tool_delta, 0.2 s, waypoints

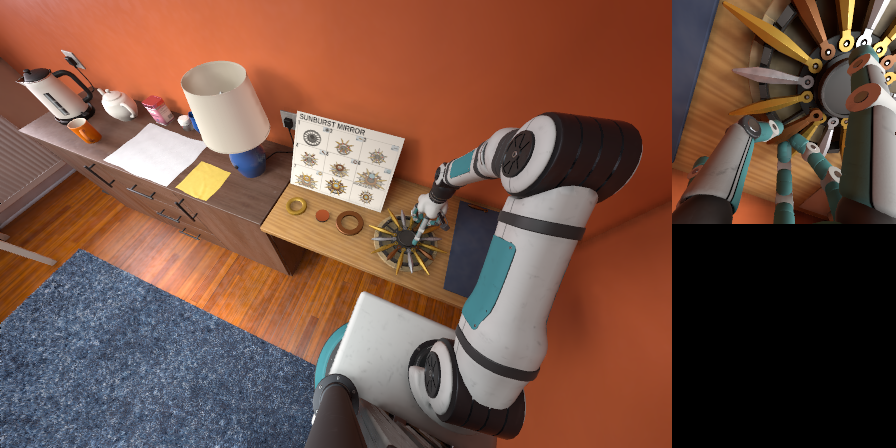R 334 776 465, 0 100 0, -71 0 71, 15, tips 0 -15 147, 102 -33 138, 9 12 146, -9 13 146, -102 -33 138. Base. Camera 830, 0 87 50, 100 0 0

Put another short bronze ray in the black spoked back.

R501501501500500500486t500503499i500500500m498497499r502497499l500500500 B500500500
